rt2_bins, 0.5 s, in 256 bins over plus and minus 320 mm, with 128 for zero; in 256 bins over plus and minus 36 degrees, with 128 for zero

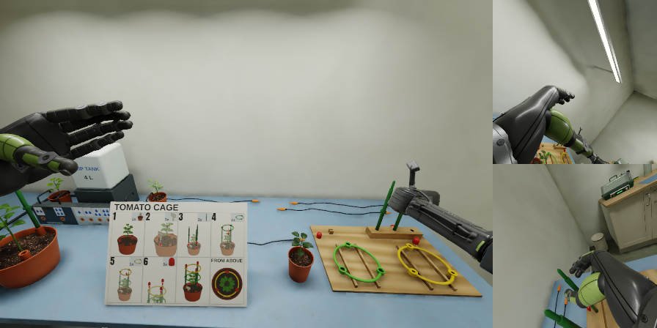R 505 -786 1048, 75 -51 -42, -57 -82 -1, 31, tips 14 24 125, 24 70 125, 6 70 125, -10 40 66, -22 39 59. L 401 75 1380, -33 -94 7, -90 29 -34, 96, tips 15 12 123, 21 -106 124, 4 -106 125, -13 -107 122, -28 -104 102. Base. Head -18 25. Camera 111 -31 1452, 86 -28 -43, -31 -95 0

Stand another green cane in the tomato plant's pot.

0 131 126 126 128 128 128 172 128 128 128 128 128 128 128 128 128 128 128 128 128 128 128 128 128 128 128 128 128 0 128 128 128 128 128 128 128 128 128 128 128 128 128 128 128 128 128 128 128 128
